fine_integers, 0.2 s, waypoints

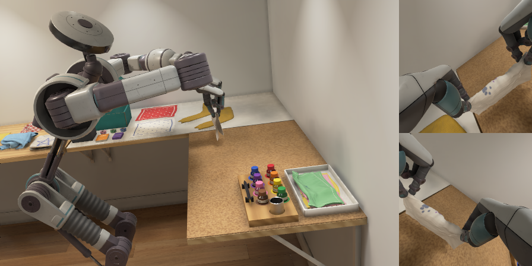R 622 223 171, 0 1 -100, 100 9 0, 0, tips 22 49 154, 24 68 156, 9 56 78. L 625 428 171, 1 0 -100, -100 9 -1, 0, tips 22 -43 153, 25 -63 155, 9 -56 78. Base. Camera 589 -1621 759, -3 94 -34, 99 -2 -13
62238,22288,17102,-21118,-23219,-74,0,2166,4868,15354,2436,6847,15600,898,5572,7846,62511,42774,17075,-21201,23165,-115,0,2165,-4328,15296,2547,-6270,15456,893,-5565,7836,0,0,0

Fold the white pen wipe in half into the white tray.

62897,21809,17203,-21142,-23245,-199,0,2250,5929,15015,2726,5442,15129,901,5576,7838,63064,42250,17175,-21199,23164,-112,0,2244,-5169,15049,2732,-5222,15053,895,-5576,7898,-13,0,1
